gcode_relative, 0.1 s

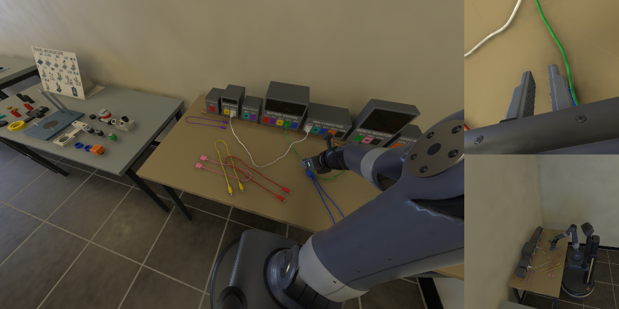R 461 -3 47, 40 28 -87, 57 -82 0, 19. Base. Camera 12 177 593, 58 19 -79, 31 -95 0

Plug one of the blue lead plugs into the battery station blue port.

G91 G1 X0.1 Y0.2 Z-6.0
